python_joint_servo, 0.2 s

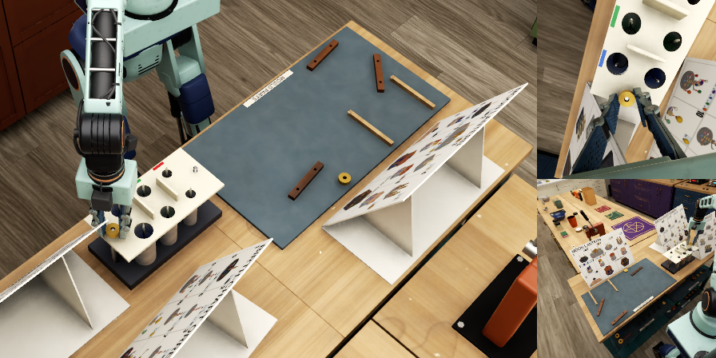R joints 44 45 8 69 -7 66 -170, 501 -389 143, 0 0 -100, 71 70 0, 29. Torso joints 406. Base. Camera 1296 -801 1539, -41 42 -81, 62 78 9
arm.servo_j([0.775, 0.783, 0.148, 1.210, -0.114, 1.158, -2.972])
arm.gripper.move(0.029)
torso.move(0.406)
base.move(0.000, 0.000, 0.000)

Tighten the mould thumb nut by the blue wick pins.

arm.servo_j([0.775, 0.783, 0.148, 1.210, -0.114, 1.158, -2.970])
arm.gripper.move(0.021)
